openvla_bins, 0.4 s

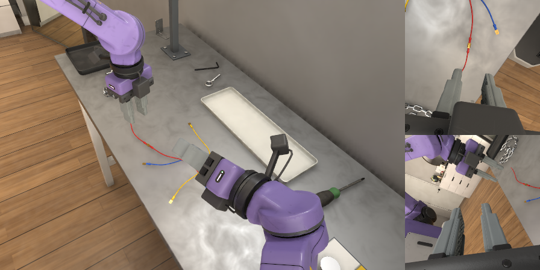R -26 28 506, -69 -41 59, 50 32 81, 26. L -164 -54 719, -4 69 73, -62 55 -55, 30. Camera 1431, 5 -69 -72

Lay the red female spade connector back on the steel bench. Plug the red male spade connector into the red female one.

128 128 128 128 128 128 71 127 125 126 128 128 128 83
